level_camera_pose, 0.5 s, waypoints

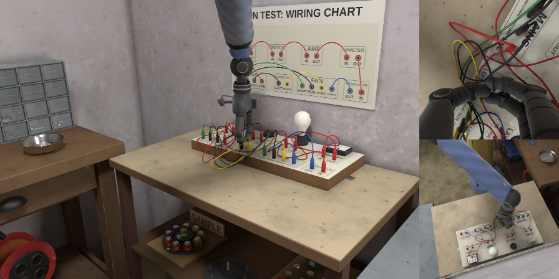R 100 424 1225, 0 100 1, 30 -1 95, 0, tips 0 -8 156, 15 4 157, -15 2 157. Base. Camera 496, -1 32 95, 100 4 0
R525606556500600501530499595000t500500500i500500500m500500500 B500500500

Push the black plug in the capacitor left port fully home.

R525608557t500501500i500503502m500501501
